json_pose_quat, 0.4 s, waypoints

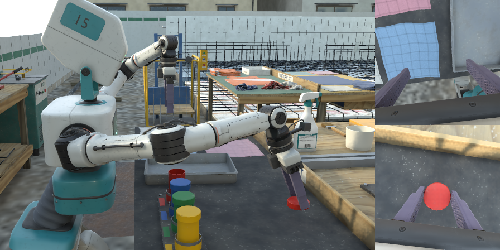R 673 -315 76, 36 0 -93, 0 -100 0, 59. L 348 293 228, 0 0 -100, 0 -100 0, 128. Base. Camera 232 -1326 558, 12 96 -24, 99 -12 0
{"right": {"position": [0.673, -0.315, 0.076], "rotation": [0.001, 0.983, -0.001, 0.183], "gripper": 0.059}, "left": {"position": [0.348, 0.293, 0.228], "rotation": [0.000, 1.000, 0.001, 0.000], "gripper": 0.128}, "base": [0.000, 0.000, 0.000]}

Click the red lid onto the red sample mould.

{"right": {"position": [0.554, -0.235, 0.133], "rotation": [0.000, 0.983, -0.001, 0.181], "gripper": 0.052}}
